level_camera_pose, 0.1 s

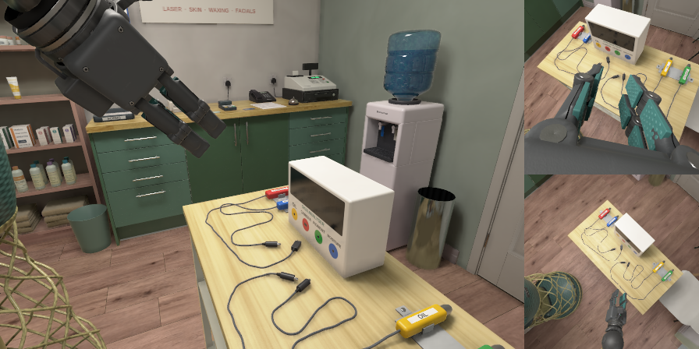R -85 72 345, 39 67 63, 63 30 -71, 34. Camera 483, -1 37 93, 100 3 0
R479518336539567563563530429034

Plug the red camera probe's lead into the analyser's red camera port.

R481527347541568561566524429034
